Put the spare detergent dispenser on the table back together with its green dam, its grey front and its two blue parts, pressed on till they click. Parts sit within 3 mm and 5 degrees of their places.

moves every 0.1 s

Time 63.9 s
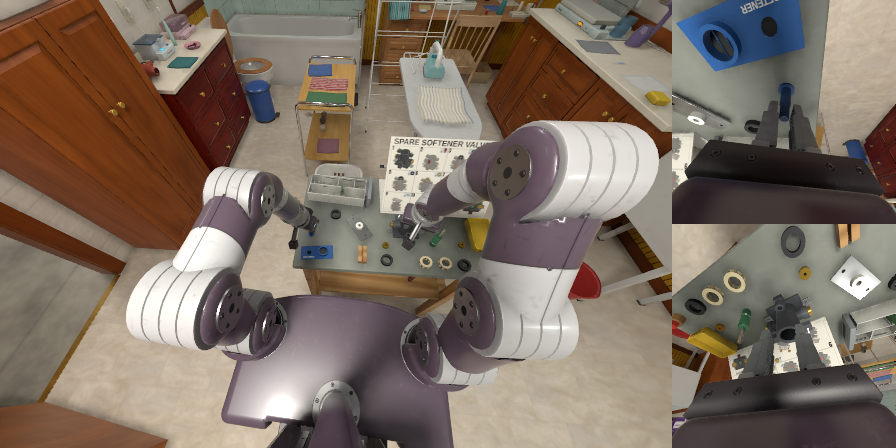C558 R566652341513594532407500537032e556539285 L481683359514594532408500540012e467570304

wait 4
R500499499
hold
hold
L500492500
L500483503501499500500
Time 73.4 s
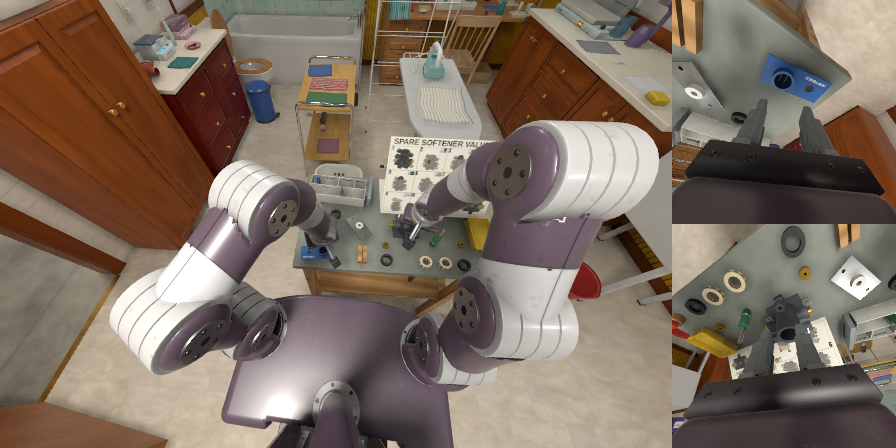C558 R566652341513594532407500537032e556539285 L491674339490594533404500471061e479558292

L503519500499500500520e507514510
L504522501500499500500e508518509
L504526500
L502526500
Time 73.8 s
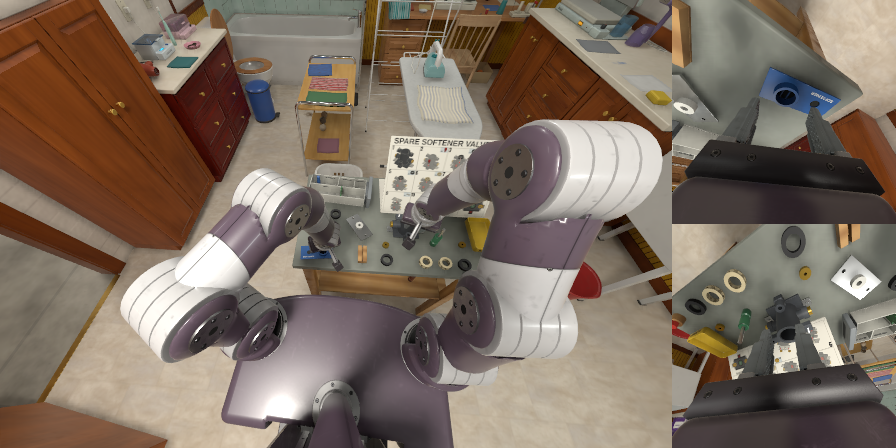C558 R566652341513594532407500537032e556538285 L493684339490594532405500470066e482565296

L500522499
L500516499
L500507499
L500502499
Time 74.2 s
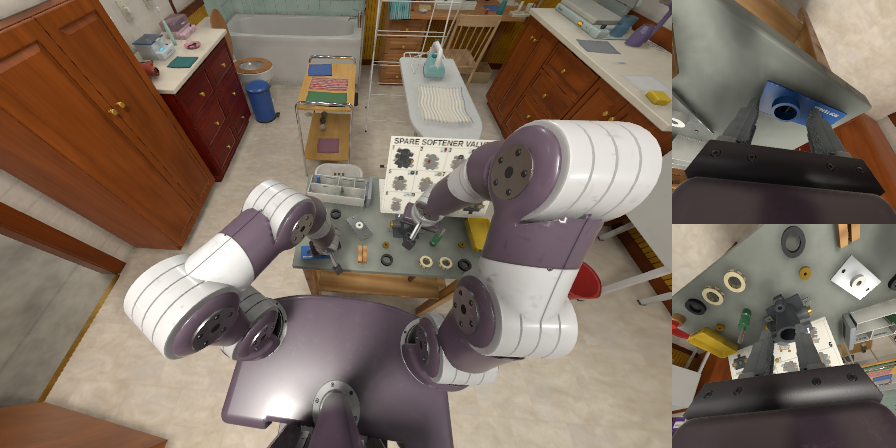C558 R566652341513594532407500537032e556538285 L493690339490594532405500470066e483572297

hold
hold
hold
L499500500500500500460
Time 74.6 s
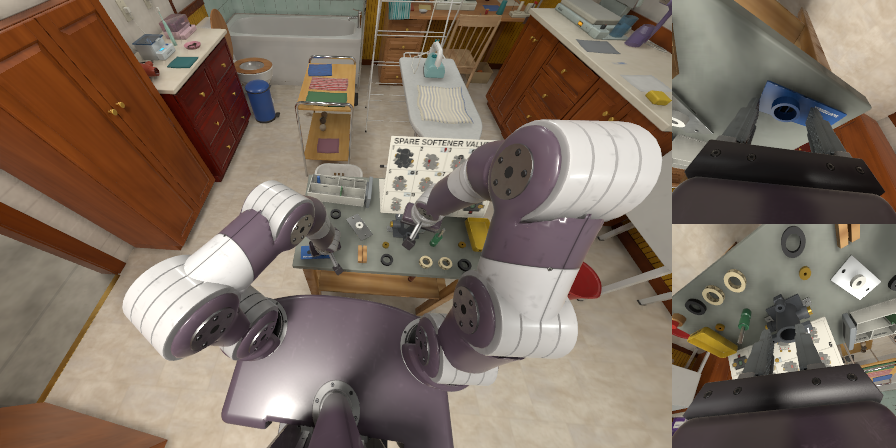C558 R566652341513594532407500537032e556538285 L493690339490594532405500470063e482572296

L499500500500500500460
L499500499500500500460
L500500499500500500490
L500500499500500500490
L500500499500500500490
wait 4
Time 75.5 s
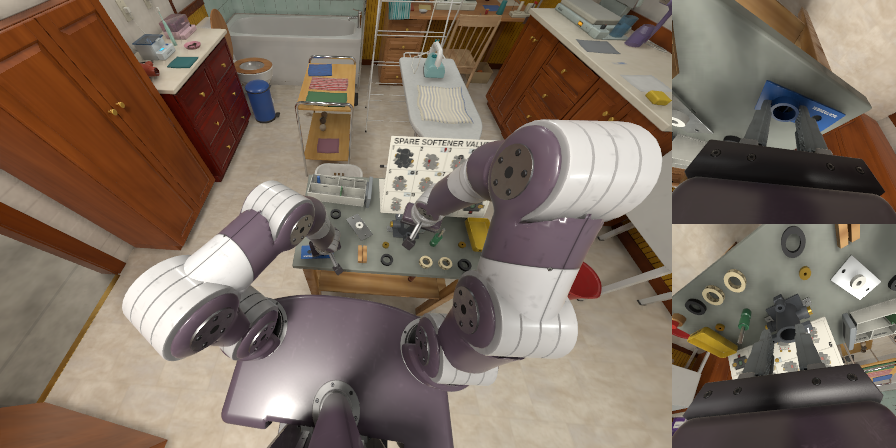C558 R566652341513594532407500537032e556538285 L493690339490594532405500470036e482572296

L499493500
L500485503500501500500
L501475515500502500500
L502471529500503500500
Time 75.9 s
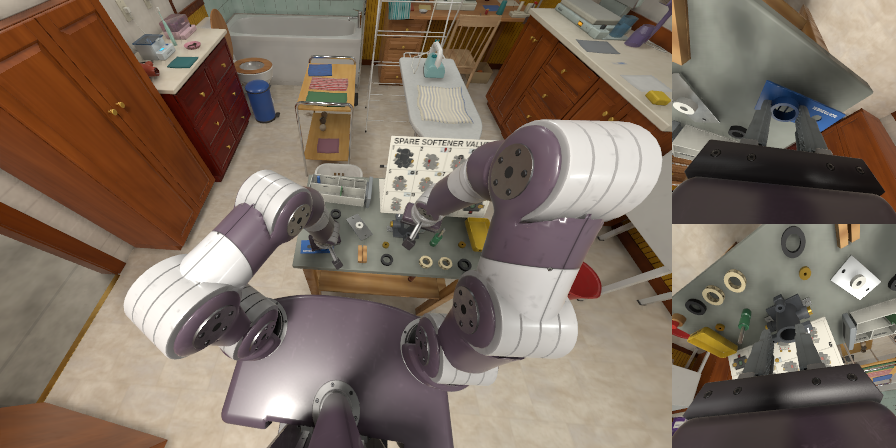C558 R566652341513594532407500537032e556538285 L493682343491594532404501472036e482567297

L503471541499503500500
L504475548500503501500
L504478552501503501500
L505479554501504500500
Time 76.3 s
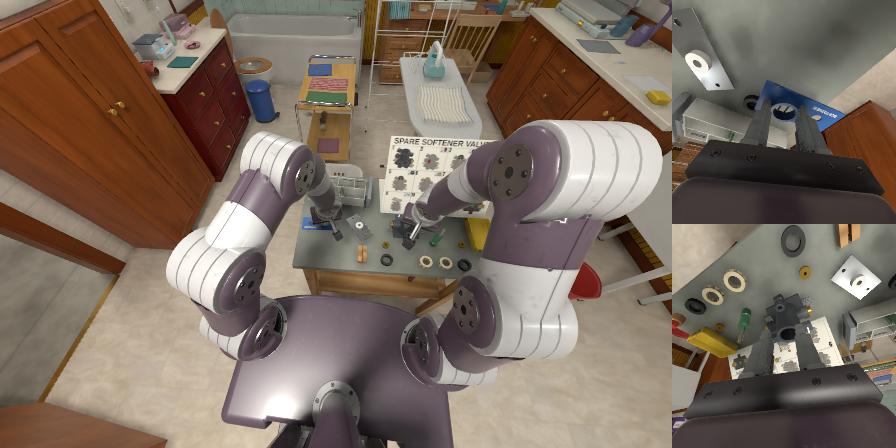C558 R566652341513594532407500537032e556538285 L494673363492595532403500476036e483560309

L505480555501504499500
L504482555501503500500
L504484556501503500500
L505486556501504500500
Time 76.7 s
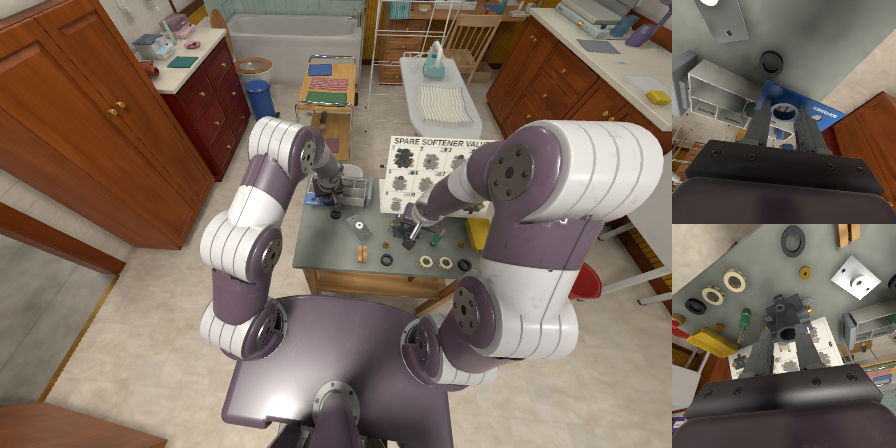C558 R566652341513594532407500537032e556538284 L496667386494595531402500481036e483561321

L505489556502504500500
L505491555502503500500
L504494550501503500500
L503498543501503500500
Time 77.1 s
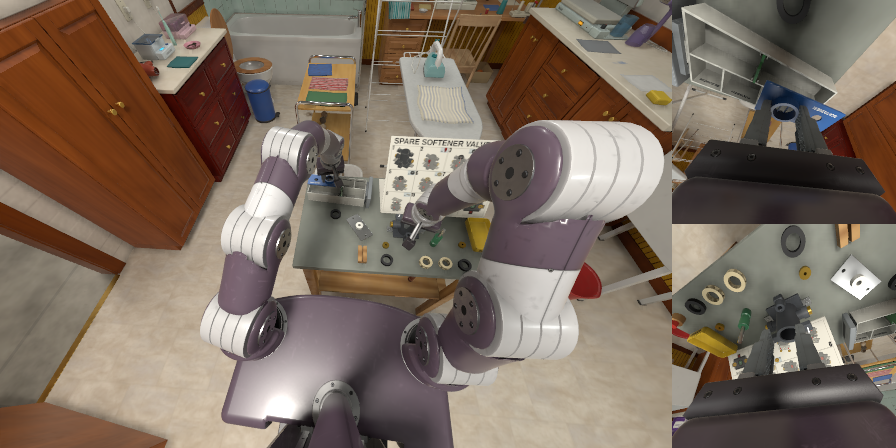C558 R566652340513594532407500537032e556538284 L498665407495595531401499485036e483572331

L502502534502503500500
L502504527
L502505519501502500500
L501507513
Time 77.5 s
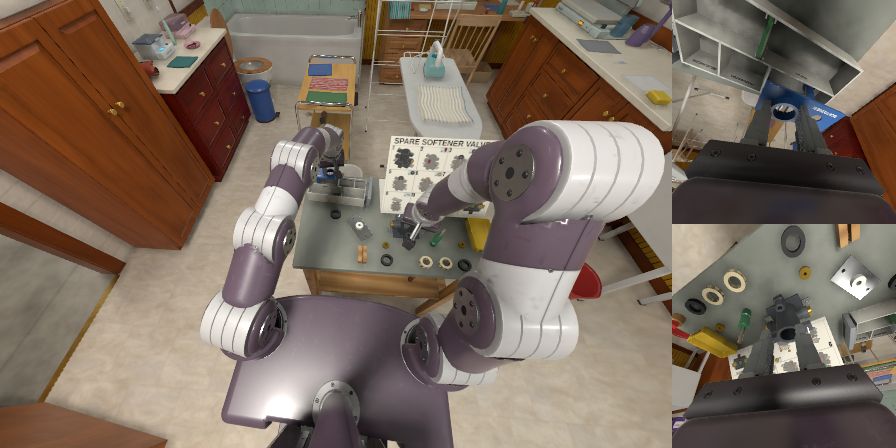C558 R566652340513594532407500537032e556538284 L499667417496595532401500489036e483584337

L501507507501501500500
L501507503
L500505500
L500503499
